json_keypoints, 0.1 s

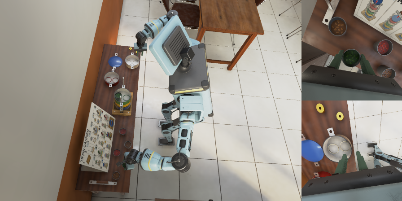R 391 -403 130, 0 0 -100, -100 -9 0, 28. L 427 548 54, 25 7 -97, 26 -97 0, 50. Base. Camera 383 841 1586, -7 -47 -88, -99 -4 10
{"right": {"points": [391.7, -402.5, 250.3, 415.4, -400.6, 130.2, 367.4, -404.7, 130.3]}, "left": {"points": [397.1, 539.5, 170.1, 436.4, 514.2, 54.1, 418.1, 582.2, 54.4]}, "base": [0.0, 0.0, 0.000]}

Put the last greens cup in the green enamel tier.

{"right": {"points": [392.0, -402.0, 250.4, 415.7, -400.4, 130.3, 367.7, -404.6, 130.5]}, "left": {"points": [401.1, 508.9, 193.3, 438.9, 484.2, 77.3, 422.9, 548.0, 77.2]}, "base": [0.0, 0.1, 0.000]}
